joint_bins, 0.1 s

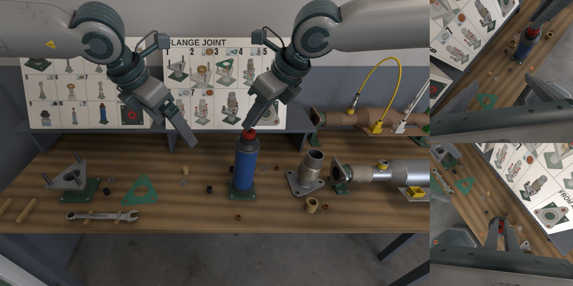R joints 122 37 -109 114 102 -60 -150, 602 -92 278, 29 28 -92, 70 -71 0, 14. L joints 121 40 -106 119 -80 63 33, 574 104 277, 28 -29 -91, -70 -71 0, 128. Torso joints 608. Base. Head 0 40. Camera 142 1 593, 77 0 -64, 0 -100 0

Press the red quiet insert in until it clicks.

131 137 128 127 133 124 118 107 128 128 128 128 128 128 128 255 128 128 128 128 128 128
